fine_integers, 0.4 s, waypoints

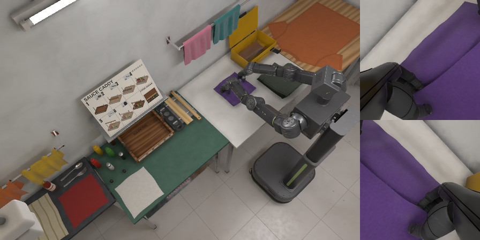R 668 -88 25, -26 0 -97, 97 -1 -26, 22, tips 12 23 105, 17 57 106, 3 58 106, -11 57 103, -25 59 93. L 669 80 25, -26 0 -97, -97 1 26, 20, tips 12 -23 104, 18 -55 106, 3 -55 106, -12 -57 104, -25 -58 93. Base. Camera -137 1005 1821, 43 -24 -87, -64 -76 -10
66778,-8810,2533,-20898,-20733,2755,2162,1236,2344,10461,1687,5704,10637,304,5829,10558,-1108,5700,10331,-2489,5890,9321,66930,8002,2543,20771,-20904,-2713,1999,1240,-2256,10443,1753,-5502,10635,312,-5529,10594,-1197,-5737,10363,-2505,-5838,9316,0,0,0

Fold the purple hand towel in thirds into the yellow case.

67168,-8769,2625,-20910,-20748,2748,4010,1277,1292,10450,1838,6656,10488,331,6542,10550,-1008,6599,10231,-2308,6777,9170,67084,7950,2649,20781,-20929,-2725,4025,1283,-1281,10421,1753,-6602,10535,312,-6529,10494,-1097,-6537,10163,-2321,-6730,9176,-2,-18,-2
